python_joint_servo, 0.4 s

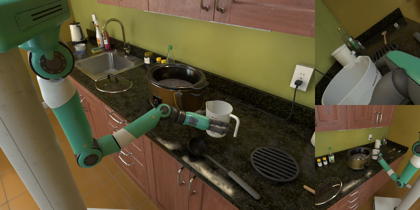R joints 56 -4 109 -50 -49 127, 324 -570 78, 55 -75 -37, -81 -59 0, 119, tips 21 -14 152, 30 130 153, 6 130 155. Camera -511 -383 718, 83 10 -55, 8 -100 -6
arm.servo_j([0.978, -0.061, 1.898, -0.864, -0.854, 2.213])
arm.gripper.move(0.119)
arm.move_thumb(0.021, -0.014, 0.152)
arm.move_index(0.030, 0.130, 0.153)
arm.move_middle(0.006, 0.130, 0.155)

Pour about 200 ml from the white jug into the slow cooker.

arm.servo_j([0.978, -0.062, 1.898, -0.864, -0.854, 2.212])
arm.gripper.move(0.111)
arm.move_thumb(0.021, -0.007, 0.153)
arm.move_index(0.030, 0.130, 0.154)
arm.move_middle(0.006, 0.122, 0.154)
